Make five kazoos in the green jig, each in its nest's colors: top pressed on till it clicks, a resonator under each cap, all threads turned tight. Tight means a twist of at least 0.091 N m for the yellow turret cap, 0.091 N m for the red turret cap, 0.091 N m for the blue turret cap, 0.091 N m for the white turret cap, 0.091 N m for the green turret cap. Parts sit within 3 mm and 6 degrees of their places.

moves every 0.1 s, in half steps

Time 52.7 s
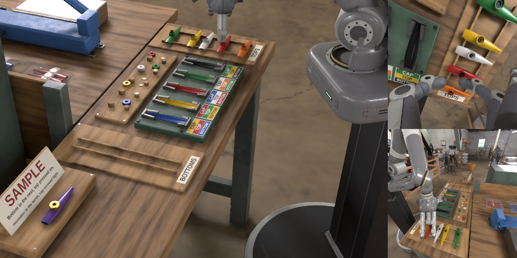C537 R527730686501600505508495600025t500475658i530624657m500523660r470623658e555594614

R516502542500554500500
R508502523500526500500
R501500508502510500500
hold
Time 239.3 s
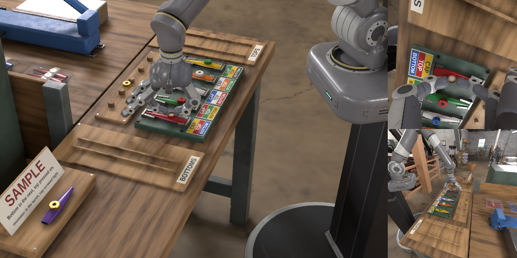C537 R489738584498600500400498508015t500480658i530622659m500518660r470621660e553594566

hold
Ri500503497r500501499
hold
Ri500504497
Ri500504496
Ri500502498
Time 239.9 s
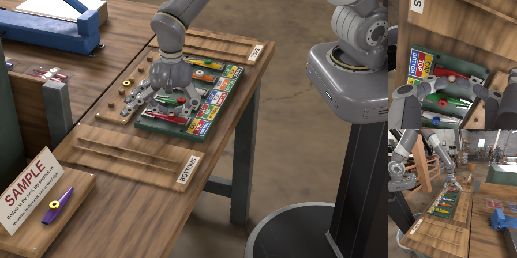C537 R489738584498600500400498508015t500480658i530624658m500518661r470624657e553594566

R500494500
R500486502t500496500m500504500
R495472508500492500500t500495500m500505500
R488462517500478502500
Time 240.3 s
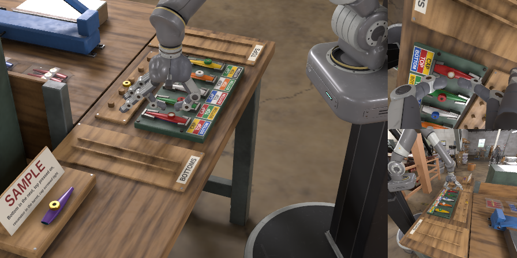C537 R488733585498600500400498503022t500476658i530625657m500522661r470624657e555593567

R472468538500452504500e501490534
R458482558500426504500e483500553
R451492570497416506500e474508568
R451498572497416506500e471512574
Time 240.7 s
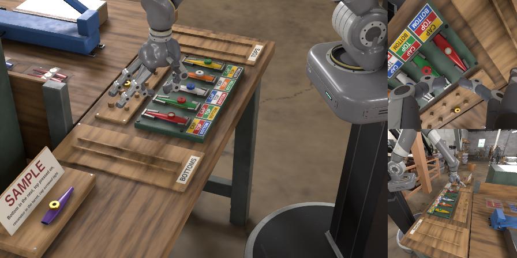C537 R479729598495600497414494450025t500475658i530624657m500523661r470624657e553592578

R453500568497416506500e469518575
R452500566496418504500e469524575
R452502566494420503500e469530575
R451506568494418503500
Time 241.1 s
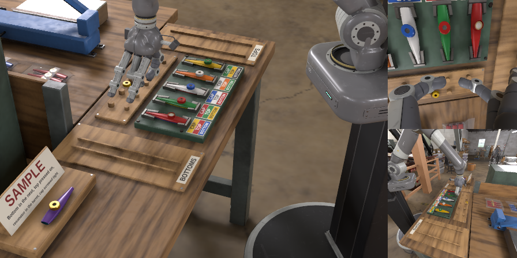C537 R470730610496600491453490412025t500475658i530624657m500523661r470624657e545597595

R451508568494416503500
R451510568494416503500
R449514568494416501500
R452514564494418499500e461576569
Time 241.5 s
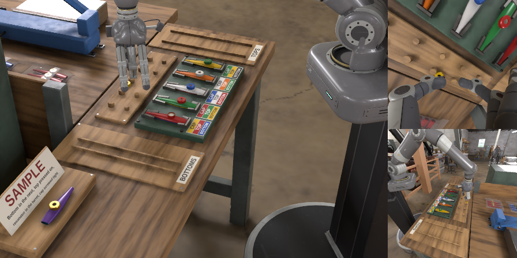C537 R459732625503599485517485403025t500475658i530624657m500523661r470624657e537610612

R465510547496440500500e475560552
R481506528500468502500e487532527
R493502509500486502500
hold
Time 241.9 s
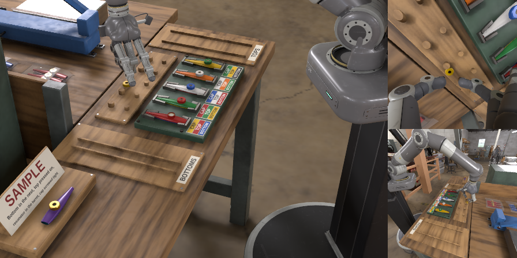C537 R454733633508599485546483413025t500475658i530624657m500523661r470624657e533619619

hold
hold
R500498498
hold
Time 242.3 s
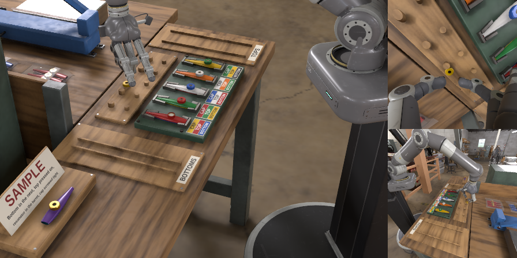C537 R454733632507599485546483413025t500475658i530624657m500523661r470624657e533619619

hold
R500512500
R500524498
R498534498
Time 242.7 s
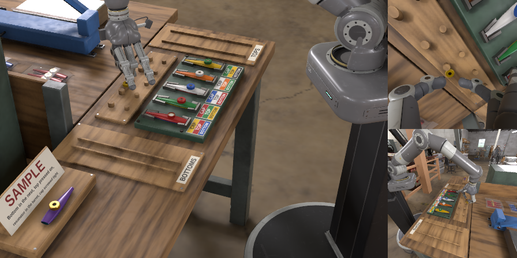C537 R454737632508599485546483413025t500475658i530624657m500523661r470624657e532621620

R498538498
R500534500
R500528500
R500516500
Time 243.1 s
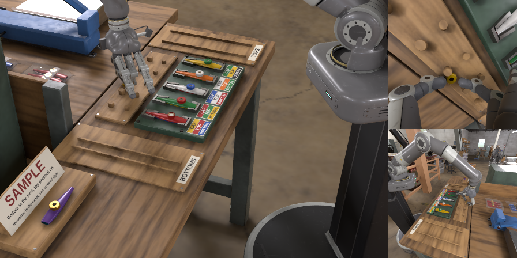C537 R453744632508599485546483413025t500475658i530624657m500523661r470624657e530625620

R500508500
hold
hold
Rt500505500m500495499
Rt500506500m500494499
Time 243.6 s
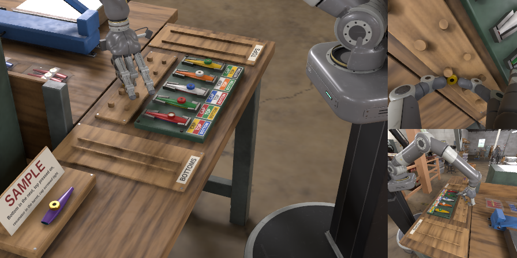C537 R453744632507599485546483413021t500477658i530624657m500521660r470624657e530625620

hold
Rt500501500m500499500
Rt500500499i500499501m500496498r500499501
Rt500502498i500493506m500493497r500496504
Rr500493506
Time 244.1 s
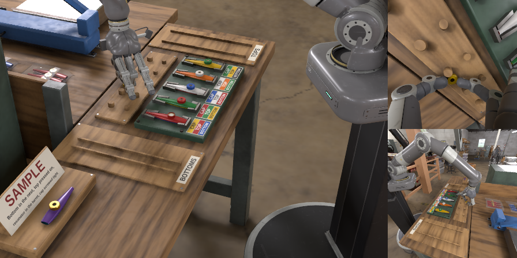C537 R453744632507599485546483413018t500478658i530623659m500519660r470623658e530625620

Rt500503498i500492506r500492506
Rt500504498i500492506r500492506
Ri500492506r500492506
Ri500492505r500492505
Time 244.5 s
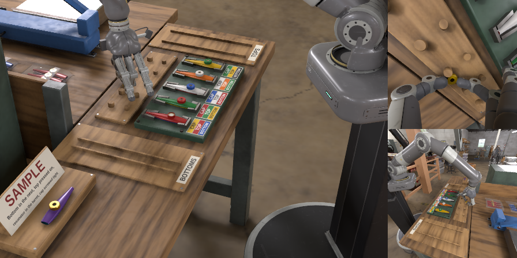C537 R453744632507599485546483413018t500478658i530613667m500519660r470614665e530625620

Ri500492505r500492505
R500492500i500492505r500492505
R500482498i500492505r500492505
R502460496i500493504r500492505
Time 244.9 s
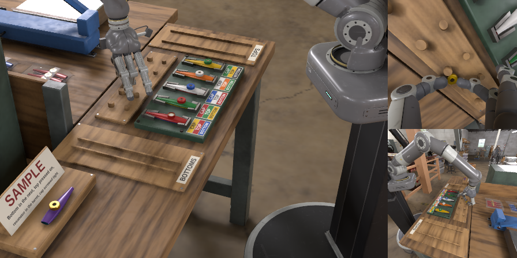C537 R453743632507599485546483413018t500478658i530603673m500519660r470604672e530624620

R507440491500498500500r500491504
R521436472500492500500
R537448447500484498500
R553470425500478498500i500498501r500499501
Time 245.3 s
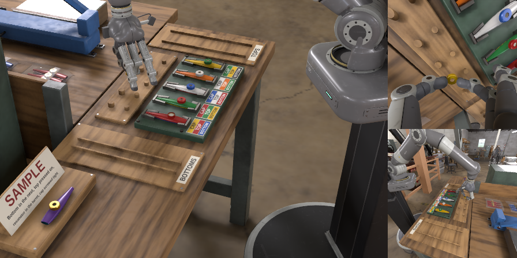C537 R457731628508599485550483415018t500478658i530599675m500519660r470595676e536613617

R564490412500474500500
R569498408500474500500
R567498406500474498500
R567500406500472498500
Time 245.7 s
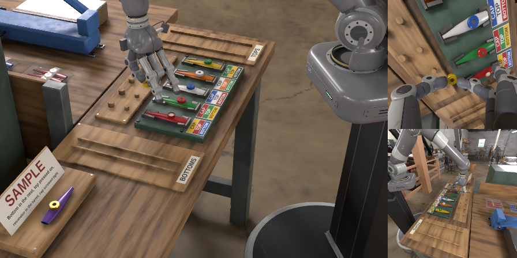C537 R471729608510599488565484426018t500478658i530597676m500519660r470595676e544601609

R567500408500472498500
R562500415500476498500
R555500425498480498500
R537500449498486498500
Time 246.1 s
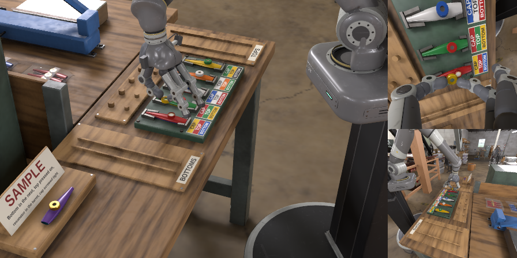C537 R487729587513599491580484442018t500478658i530597676m500519660r470595677e550594602

R518498476500492500500e508492483
R507500491
hold
R500500502498500498500
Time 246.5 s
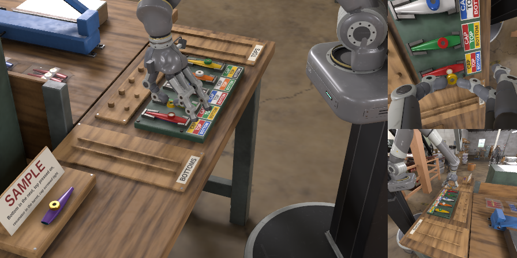C537 R489729583513599491582484445018t500478658i530597676m500519660r470595677e552593599

hold
hold
hold
R500514500t500505498m500491496
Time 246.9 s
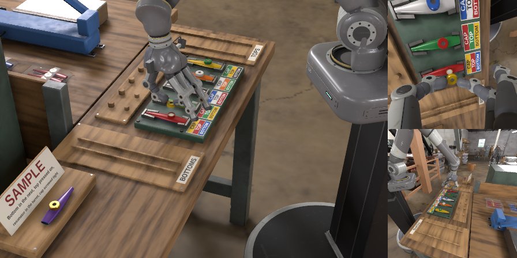C537 R489729583514599490582483445018t500478658i530597676m500519660r470595677e551593600

R498528502
R498536502t500506497m500490495
R500536500
R500526500
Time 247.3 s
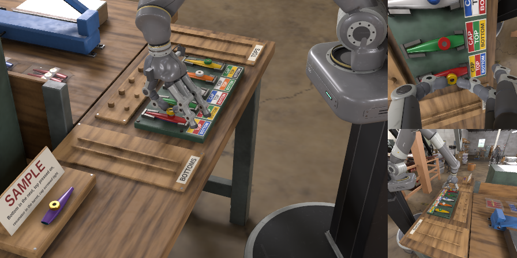C537 R489735584514599490582483445018t500478658i530597676m500519660r470595677e547597600

R500514500
R500506500
R500506500500502502500
R500508502500512500500
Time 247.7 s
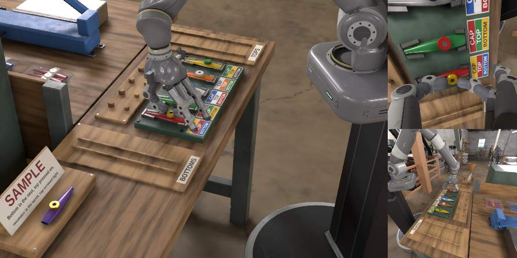C537 R489737583513599490582483444018t500478657i530597676m500520660r470595677e546597601

R500506502500530500500
R502506502500566500500
R502506502500600500500
R502506502500614500500
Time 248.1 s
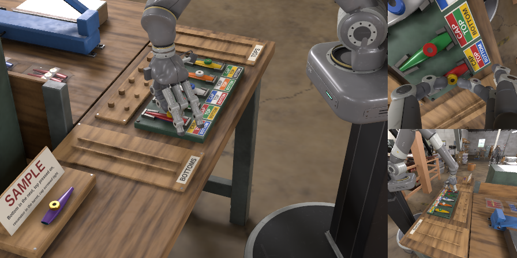C537 R489738584507599485547484413018t500478657i530597676m500520660r470595677e549595599

R502506502500616500500
R502506502500616500500e518482461
R502506502500612498500
R502506500500606498500
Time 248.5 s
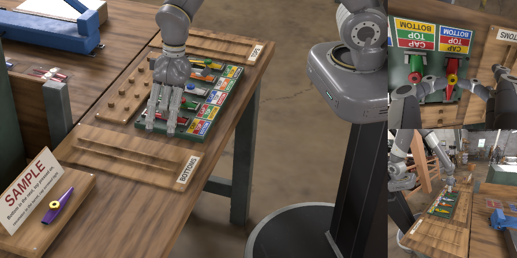C537 R489738584494599485463483408018t500478657i530597676m500520660r470595677e553591592

R502506500500604500500
R502506500500600500500
R502506500500598500500
R502506500500598500500
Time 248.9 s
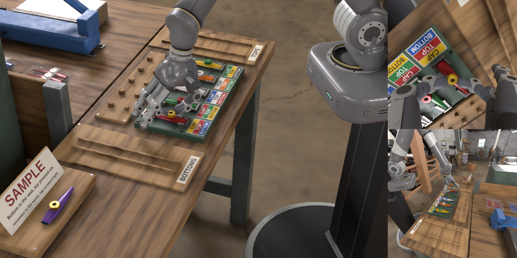C537 R489738584485599492414483452018t500478657i530597676m500520660r470595677e556589580

R502506500500596500500e506510416
R502506500500594498500
R502506500500594498500
R502506500500596500500
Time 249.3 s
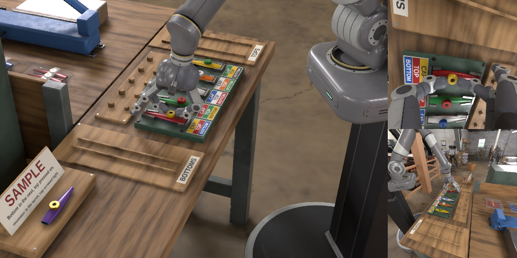C537 R489738584484599505406484531018t500478657i530597676m500520660r470595677e558592562

R502506500502600500500
R502506500502604498500
R500506500500610498500
R500506500500614500500e493576407
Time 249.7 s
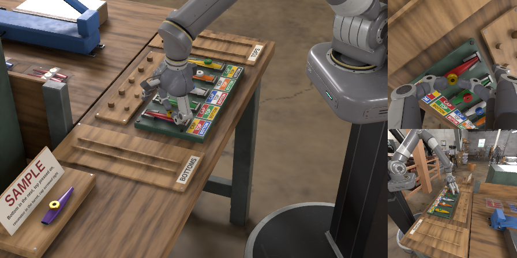C537 R489738584493599514456484589018t500478657i530597676m500520660r470595677e558602541

R500506500502616500500
R500506500502616500500
R500506500500616500500
R500506502500616500500
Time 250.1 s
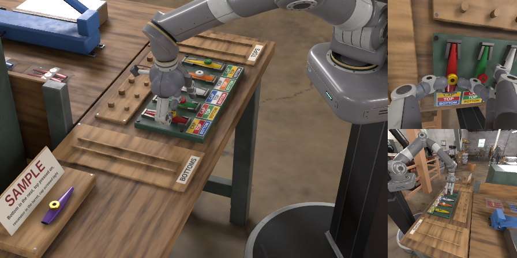C537 R489738584507599515541484590018t500478657i530597676m500520660r470595677e555619527

R500506502500616500500
R500506502500616500500
R500506502498618500500
R500506502498618500500
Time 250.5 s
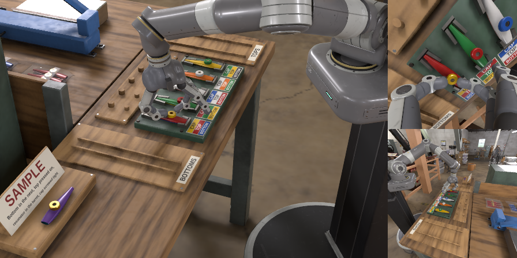C537 R489738584515599504596484524018t500478657i530597676m500520660r470595677e549631524

R500506502500616500500
R500506502500616500500
R500506502498606500500e485550491
R500506502498574500500
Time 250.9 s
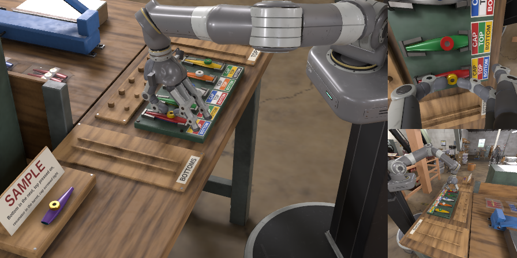C537 R489738584513599491581484443018t500478657i530597676m500520660r470595677e545641522

R500506500500540500500
R500506500500516500500
hold
hold
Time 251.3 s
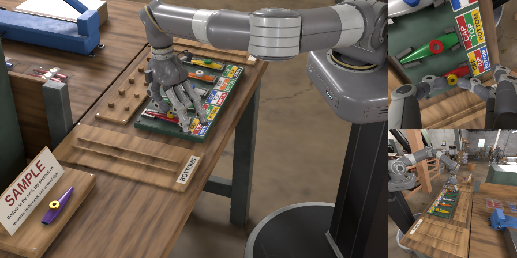C537 R489738584511599489569484429018t500478657i530597676m500520660r470595677e545643521

R500500500t500503499m500493497
R502496500t500501500m500498500
Rt500499500m500501500
Rt500497500m500503500
